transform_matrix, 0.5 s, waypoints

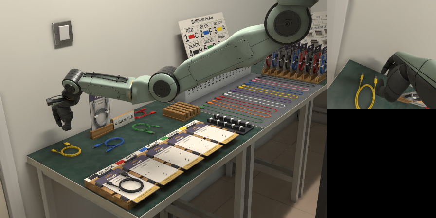R 895 90 72, 5 -3 -100, 91 -40 5, 8, tips 22 37 129, 24 76 130, 8 53 89, -13 48 79. Base. Camera -150 1061 679, 48 -80 -37, -87 -50 -4
matrix: 0.403 0.914 0.047 0.895 0.915 -0.402 -0.026 0.090 -0.004 0.053 -0.999 0.072; gripper: 0.008; thumb: 0.022 0.037 0.129; index: 0.024 0.076 0.130; middle: 0.008 0.053 0.089; ring: -0.013 0.048 0.079
base: 0.000 0.000 0.000

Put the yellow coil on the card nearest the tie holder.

matrix: 0.403 0.914 0.048 0.894 0.915 -0.402 -0.026 0.090 -0.004 0.054 -0.999 0.008
base: 0.000 0.000 -0.001
